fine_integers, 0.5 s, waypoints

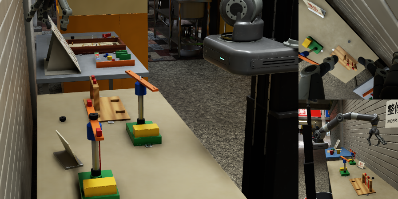R 609 -477 409, 0 0 -100, 58 -81 0, 59, tips 0 -42 176, 30 125 157, 0 40 178, -30 123 158. Base. Camera 840 1448 714, -29 -91 -31, -95 30 -1
60889,-47689,40942,-29886,-9585,-22,5936,0,-4230,17568,3034,12482,15666,0,4036,17811,-3034,12321,15840,0,0,0

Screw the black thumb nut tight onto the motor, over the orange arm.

60982,-47423,41086,-29902,-9572,-6,5972,0,-4265,17571,3034,12456,15685,0,3956,17804,-3034,12522,15701,785,-11,-320
